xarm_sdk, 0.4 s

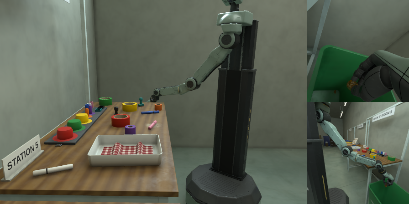R 147 -698 680, 0 1 -100, 15 -99 -1, 5, tips 19 43 149, 31 68 151, 8 67 150, -14 48 78. Base. Camera 1602 582 1246, -76 -62 -22, -63 77 1
arm.set_servo_cartesian([147.2, -698.0, 679.9, -179.6, -0.2, 8.7])
arm.set_gripper_position(40)
arm.move_thumb(18.7, 42.7, 149.0)
arm.move_index(31.2, 67.7, 150.5)
arm.move_middle(8.0, 66.9, 150.0)
arm.move_ring(-13.6, 48.1, 78.5)
base.move(0.0, 0.0, 0.0)

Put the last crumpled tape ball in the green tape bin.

arm.set_servo_cartesian([149.3, -698.8, 678.7, -180.0, 0.0, 8.8])
arm.set_gripper_position(15)
arm.move_thumb(19.7, 44.1, 148.7)
arm.move_index(30.8, 66.7, 150.1)
arm.move_middle(8.0, 67.8, 150.0)
arm.move_ring(-13.6, 48.0, 78.5)
